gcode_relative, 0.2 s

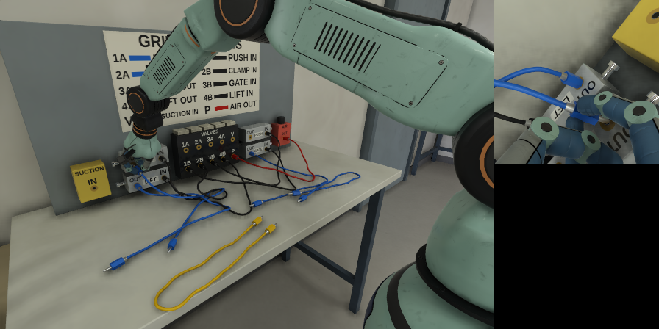R 718 189 107, 47 8 -88, 87 13 48, 19, tips 0 28 100, 11 3 142, -12 5 143. Base. Camera -42 385 413, 72 -58 -37, -63 -78 -1

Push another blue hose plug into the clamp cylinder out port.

G91 G1 X1.7 Y1.0 Z1.8 A0.0 B0.0 C-2.0 S4.1
